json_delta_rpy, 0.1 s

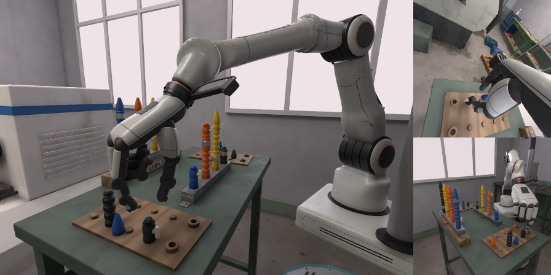R 267 654 922, 0 0 -100, 12 99 0, 20, tips 21 37 177, 22 96 178, 9 61 105, -14 57 93, -30 55 84. Base. Camera -69 804 1108, 73 -65 -20, -66 -75 1

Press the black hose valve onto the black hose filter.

{"arm": {"position": {"x": 0.0, "y": 0.7, "z": -6.1}}}
